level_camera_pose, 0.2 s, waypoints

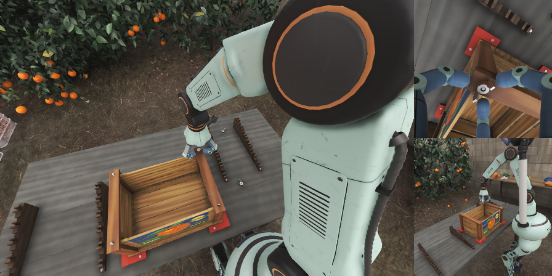R -33 540 359, 0 100 0, 30 0 -95, 38, tips 0 -27 133, 23 13 132, -23 14 132. Base. Head -18 52. Camera 721, 0 79 62, 100 0 0
R492635340500600500530500405038t500500500i500500500m500500500 B500500500 E500500

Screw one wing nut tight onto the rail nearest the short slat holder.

R492635340500600500530500405036t500502500i498499500m502499500
